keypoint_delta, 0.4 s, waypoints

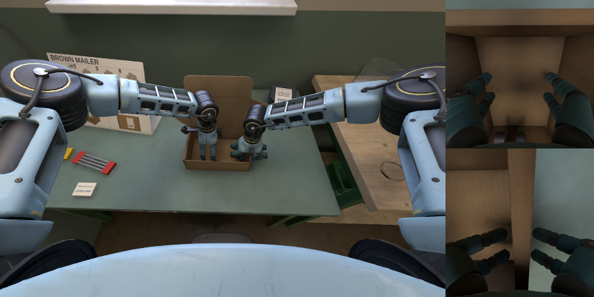R 98 570 321, 0 100 -1, 100 0 -4, 32, tips 19 -23 109, 19 25 109, -19 24 108, -19 -23 109. L -51 541 344, 0 100 -1, 5 1 100, 85, tips 19 49 132, 19 -52 131, -19 -51 131, -19 50 131. Base. Head 0 57. Camera 581, 0 84 54, 100 0 0

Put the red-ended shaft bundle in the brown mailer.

R527370488463490503471506502t500499500i500500500m500501500r500498501 L453399474500499495500499504t499500500i500501500m500501500r500501500 B500500500 E500500
